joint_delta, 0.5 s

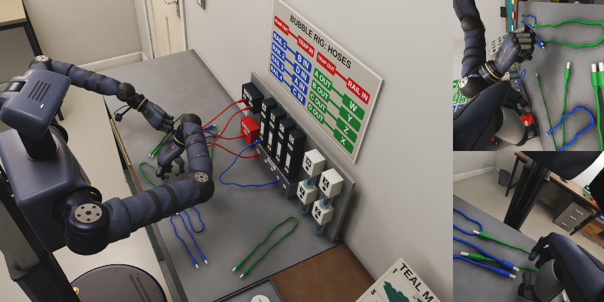R joints 76 0 -87 68 111 -103 -97, 413 46 45, -3 -16 -99, -99 16 0, 11, tips 17 28 107, 17 65 108, 7 44 74, -10 40 66, -21 39 59. L joints 93 76 -108 121 102 -21 -84, 511 219 115, 73 -10 -68, 14 99 0, 12, tips 15 -28 124, 15 -66 125, 7 -44 74, -10 -40 66, -21 -39 59. Torso joints 674. Base. Camera 48 -873 1157, 39 59 -71, 84 -55 0

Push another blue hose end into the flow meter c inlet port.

R498525497550476529511494t501504498i501496498m500500500r500500500l500500500 L501500500501498500503499t500500500i500500500m500500499r500500500l500500500 B500500500
